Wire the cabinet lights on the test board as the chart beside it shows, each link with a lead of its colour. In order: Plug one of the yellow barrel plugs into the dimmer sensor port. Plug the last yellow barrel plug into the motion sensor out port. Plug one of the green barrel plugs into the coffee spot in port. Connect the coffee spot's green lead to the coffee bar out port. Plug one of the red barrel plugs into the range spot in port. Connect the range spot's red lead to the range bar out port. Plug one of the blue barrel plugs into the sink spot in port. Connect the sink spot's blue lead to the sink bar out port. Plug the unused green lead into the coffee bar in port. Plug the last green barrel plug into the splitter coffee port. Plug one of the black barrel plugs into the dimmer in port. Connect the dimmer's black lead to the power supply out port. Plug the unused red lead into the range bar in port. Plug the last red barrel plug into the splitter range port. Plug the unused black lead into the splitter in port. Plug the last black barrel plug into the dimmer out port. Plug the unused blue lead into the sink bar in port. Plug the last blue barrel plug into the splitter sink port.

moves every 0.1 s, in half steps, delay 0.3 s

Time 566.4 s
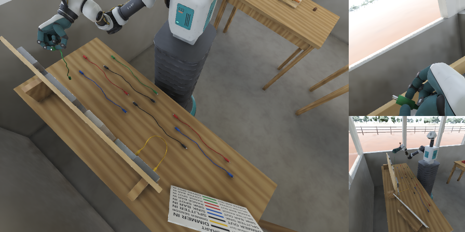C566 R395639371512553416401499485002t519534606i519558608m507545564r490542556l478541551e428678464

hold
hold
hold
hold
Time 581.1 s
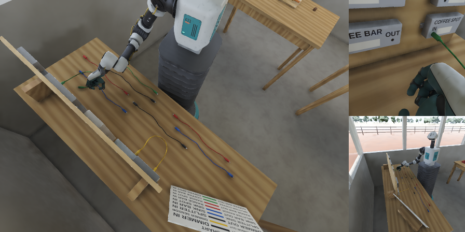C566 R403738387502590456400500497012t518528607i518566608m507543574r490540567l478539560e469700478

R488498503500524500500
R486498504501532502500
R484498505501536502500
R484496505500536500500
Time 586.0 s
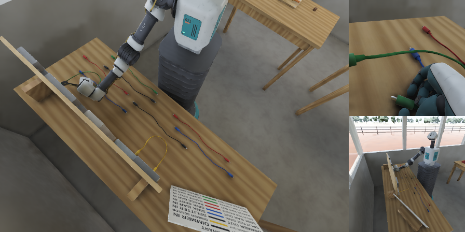C566 R372754397456590498495500600012t518528606i518566607m507543574r490540567l478539560e457688418

hold
Rt500504501i500496501
hold
Ri501495500
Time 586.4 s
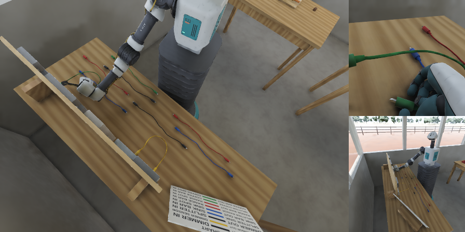C566 R372754397456590497495500600012t517528606i517566607m507543574r490540567l478539560e457688418

Rt500503500i501495500
Ri501495500
Rt499499500i500495500
Rt499497500i500495500
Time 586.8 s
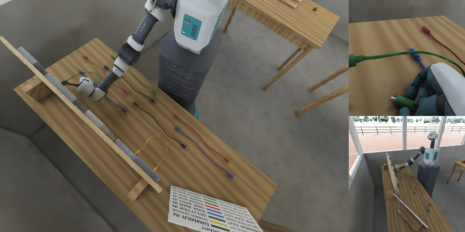C566 R372753397456590497494500600007t518531606i518562608m507543574r490540567l478539560e457688418

Rt500502499i500498499m500500499r500500499l500500499
Rt500507497i501496497m500500497r500500497l501501498
Rt500511496i501494496l501501497
Rm500500497r500500497
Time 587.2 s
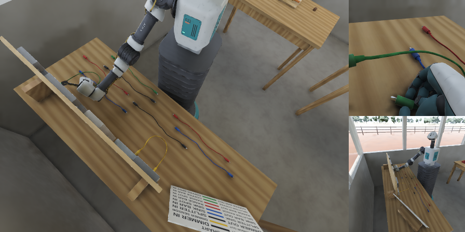C566 R372753398456590498495500600005t518530606i519557608m507543574r490540566l478539560e457688418

Rt500508497i501492497m500500497r500500497l501500498
Rm500500497r500500497l500500498
Ri502491496m500500497r500500497l500500498
hold
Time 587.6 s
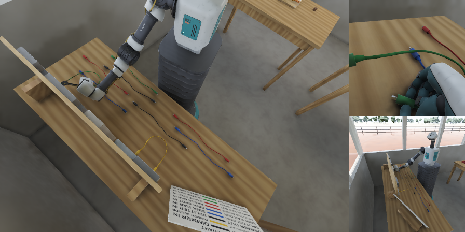C566 R372754398456590498495500600001t518534605i519557607m507543571r490540563l479540557e457688418

R503494501m500500497r500501497l500501498
R503486501501502502500
R503466501499504503500t501506497i501492496m500500497r500501497l500501498
R504444500499506503500t501503499i500495498l500501498
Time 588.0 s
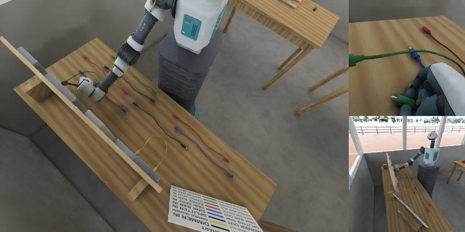C566 R372754397456590498495500600001t518534606i519557607m507543567r490540560l479540554e457688418

R506434501499504503500t501502499i500496498m500501498r500501498
R507432500498500504500t500503499
R510444501492494502500t500504498i500494497m500501499r499502499
R513460499486486499500t500505497i501493496
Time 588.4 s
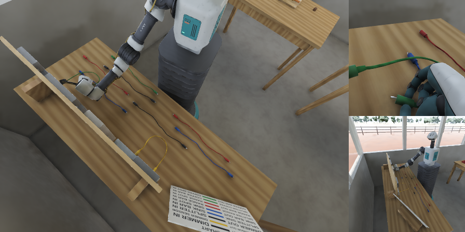C566 R372746397455589499498500600001t518534606i519558608m507543564r490541557l478541552e457690421

R518476498485480498500t500504498i501494497
R520486497482474497500t500503499i501496498
R521492496480470494500
R520494495481470493500
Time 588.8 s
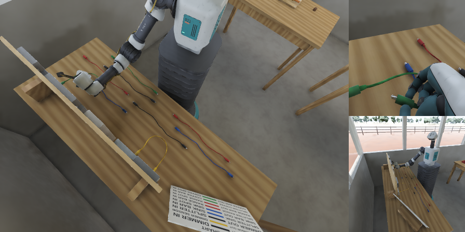C566 R374736397455588489491508599002t518534606i518558608m507545563r490543556l478542551e459695431

R520494495481470493500
R520494495480470491500
R518494496481470488500i501495497
R517494494484470489500
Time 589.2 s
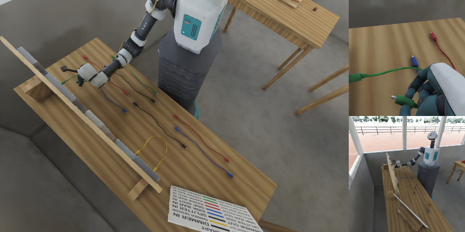C566 R379735395463587468471522593003t518533606i519558608m507545563r490543556l478542551e460699445

R517492494484468489500
R519494493483470487500i500496498
R519494493484470486500t500504498i500495498
R516494492486468485500
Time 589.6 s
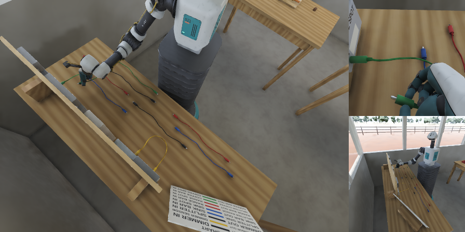C566 R383734393480584450453536580003t518533607i519558608m507545563r490543556l478542551e456697459

R516494492486468485500t501505497i501494497
R516494492487470482500t501506497i501493496
R518494491488470481500
R517494490490468483500t501507496i502492495
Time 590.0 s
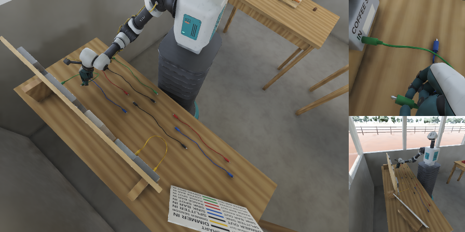C566 R387733391501579438441550563003t518533606i518558608m507545563r490543556l478542551e450691470

R514494489490472483500t500506497i501493496
R510494487491478485500t500505498i501494497
R503496482493488488500t500502499i501496498
R495496477496504490500
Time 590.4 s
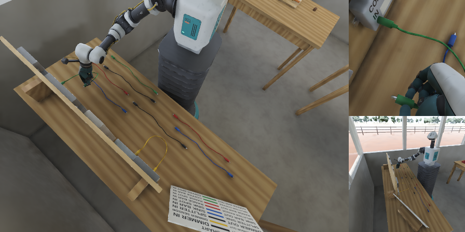C566 R392732389526571435436563544002t518534606i519557608m507545563r490543556l478542551e444684475

R489496474499516494500
R483496473499524498500
R485498476500524500500
R491498485501516502500
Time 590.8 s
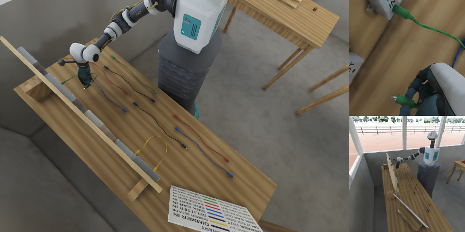C566 R392732385534565433440571538002t518534606i519558608m507545563r490543556l478542551e444685470

R495496491501508502500
R501496497500504500500
hold
hold
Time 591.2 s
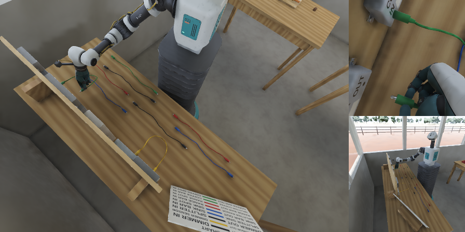C566 R388732380525565428446571546002t518534606i519558608m507545563r490543556l478542551e445688464

hold
R498498497t500503498i500495497
R494498490
R488498481500502500500
R484498474502502499500
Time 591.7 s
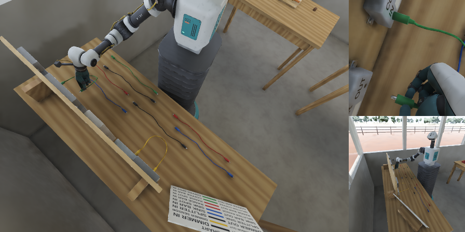C566 R388732380524565428447571546002t518534606i519558608m507545563r490543556l478542551e445688463

R480498472502504499500
R480498472
R484498477502502499500
R488496481502502499500
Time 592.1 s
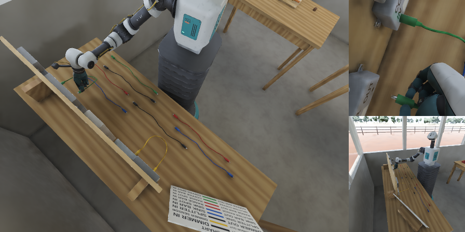C566 R384732376524565428448571547002t518534606i518558608m507545563r490543556l478542551e446689454

R492496486503504501500
R495496491
R497494495i501494497
R497494495t501505498i501493497
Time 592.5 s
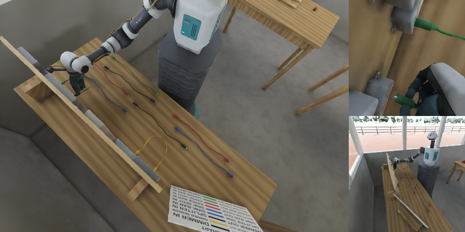C566 R381733371523566428449571549002t518534606i518558608m507545563r490543556l478542551e445689446

Rt501506498i501492496
R499494494500500500500t502507497i502491495
Rt502508497i502490495
Rt502509495i502489494
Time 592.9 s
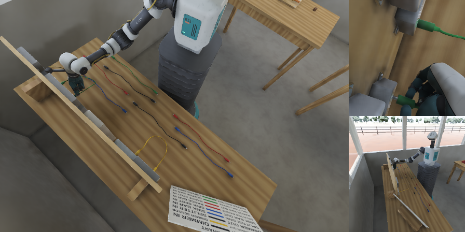C566 R380733370522567429450570550002t517534606i518558608m507545563r490543556l478542551e446689444

hold
R500492496500502500500t503516492i503484490
R498492492502502499500t504521487i505479485
R494492490503504498500
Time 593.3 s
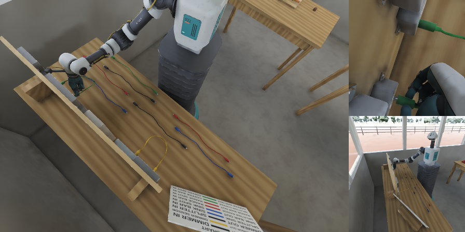C566 R380733370522567429450570551002t517534606i518557607m507545563r490543556l478542551e445688444

R491490485505508497500t504522487i505478485
R488490481504508495500
R491492482504506495500
R492492484503504498500
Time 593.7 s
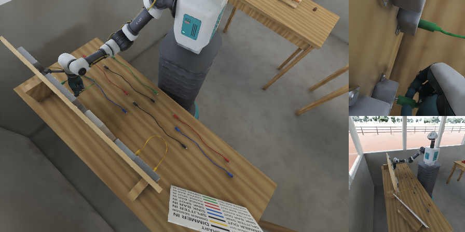C566 R379732370521568430453570554001t516535605i519557607m507545563r490543556l478542551e445687440

hold
hold
R496494490496496505500
R500494496491492508500
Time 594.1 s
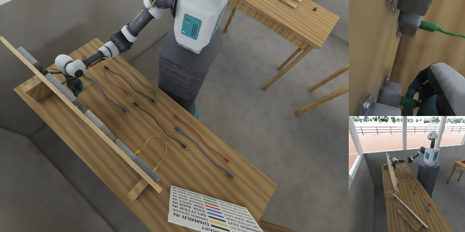C566 R379732369521570431458570558000t515536605i519557607m507545563r490543556l478542551e445686436

R500496500489488509500
R502496503491488508500t505522486
R505496504494492506500
hold
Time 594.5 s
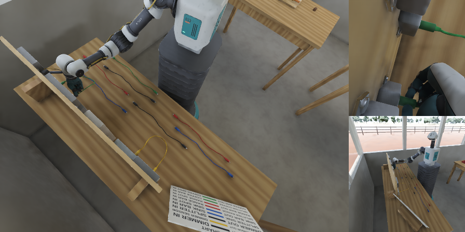C566 R379732369521568429454570554000t516535605i519557607m507545563r490543556l478542551e445688441

R504496502498498501500
hold
hold
hold
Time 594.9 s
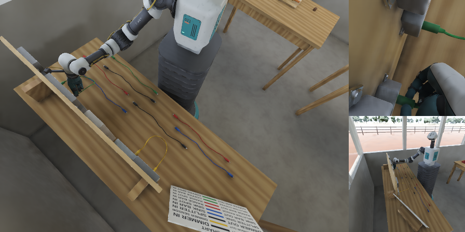C566 R379732369522566428449571549001t518535606i519557607m507545563r490543556l478542551e445688444

R503496501t501519488i504482488m500501499r500501499l500501499
R502496499t501513493i503487493m500501498
R502496499t500505498i501495498m500500499r500500499l500500499
R502496499t500499500i500501500m500499501r500499501l500499501
Rt501497501i500502500
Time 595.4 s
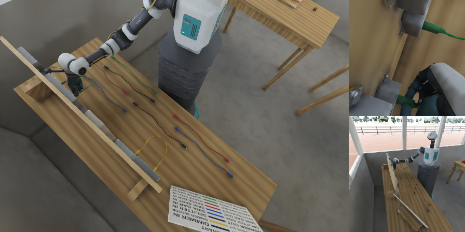C566 R379732369522566428449571549001t517535606i519557607m507545562r490544555l478542550e445688444

Rt501495500i500504499
Rt500491501i499509499m500499505r500500503l501499503
Rt500493500m500499506r500499504l501499503
Rt499499499i499504500m500500506r500497505l501498505
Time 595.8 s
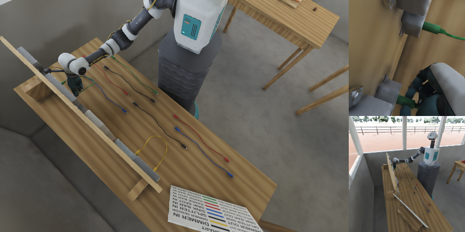C566 R379732369522566428449571549006t518531607i518560608m507544563r490543556l477541551e445688443

Rt500502499m499500506r500498505l500500503
R500492504m499500505r500499505l500500503
R499486510t500501500m500500504r500501503
R501478521501498502500m500500502r500500502l501500502
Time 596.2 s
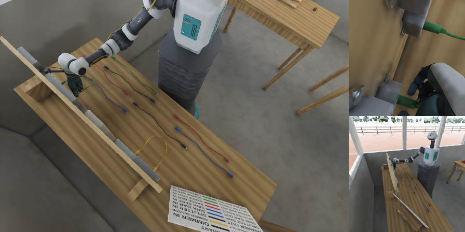C566 R379732369522566428449571549013t517527606i517567607m507544570r490540562l478540556e445688443

R508472528502498503500
R521462534504496507500r500500501
R541456536507492512500l500499501
R562452537510486520500
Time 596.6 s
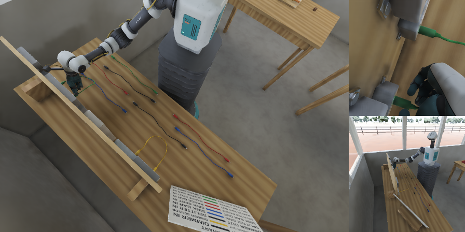C566 R379729373522567429447570549012t517528606i517567607m506543574r490540565l479540558e444687449

R579452536510484524500
R588452535511484526500
R586454534510484524500
R577458530507484524500
